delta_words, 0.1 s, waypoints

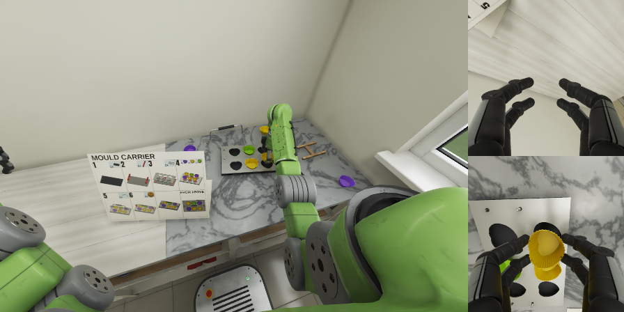R 178 606 523, 0 100 0, 7 0 -100, 46, tips 18 -31 146, 18 31 146, -18 31 146, -18 -31 146. L -691 360 256, -28 94 20, -71 -6 -71, 38, tips 18 27 146, 18 -27 147, -18 -26 146, -18 26 146. Base. Head -17 49. Camera 685, 0 76 66, 100 0 0

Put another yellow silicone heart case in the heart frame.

R right 2 down 27 tipaway 0 close 1t500501500i500499500m500499500r500501500 L left 1 tipaway 0 close 1t500500500i500500499m500500500r500500500 B500501500 E501500
